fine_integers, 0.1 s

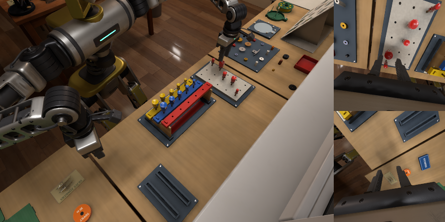R 340 -300 1022, 0 0 -100, 90 -44 0, 40. L 419 384 915, 0 -1 -100, -15 -99 1, 36. Base. Camera 635 -351 1527, -34 44 -83, 81 59 -2
33963,-29981,102242,-26599,-16676,34,3959,41885,38387,91490,31254,-2299,-59,3561,0,0,0

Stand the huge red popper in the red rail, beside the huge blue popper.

33972,-29993,102273,-26599,-16676,29,3959,41910,38572,90124,31296,-2303,-41,3561,18,-5,-2
